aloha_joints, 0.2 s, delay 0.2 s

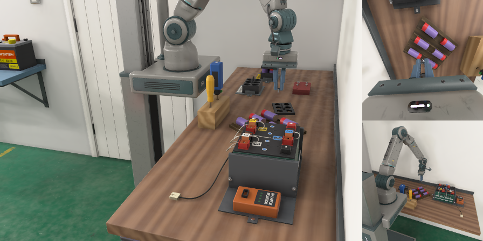R joints 1 31 -25 115 21 38 51, 483 -159 178, 0 0 -100, -100 0 0, 9. Torso joints 597. Base. Camera 615 -1373 583, -35 85 -40, 93 36 -6
[0.010, 0.539, -0.434, 2.013, 0.364, 0.665, 0.886, 0.08, 0.597, 0.000, 0.000, 0.000]

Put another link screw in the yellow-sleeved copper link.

[0.223, 0.584, -0.439, 1.907, 0.360, 0.723, 0.695, 0.00, 0.597, 0.000, 0.000, 0.000]
